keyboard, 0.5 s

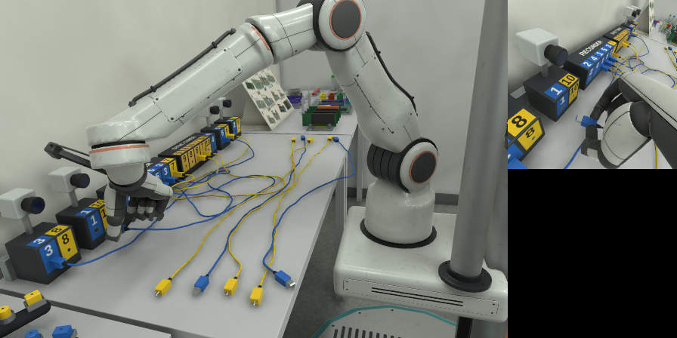R -315 384 679, -37 93 3, 14 2 99, 1, tips 24 51 154, 26 82 157, 9 64 89, -14 61 80, -31 59 72. Base. Camera 429, -3 36 93, 100 8 0

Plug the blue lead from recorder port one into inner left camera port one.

> a28 f15 w15 e8 x1
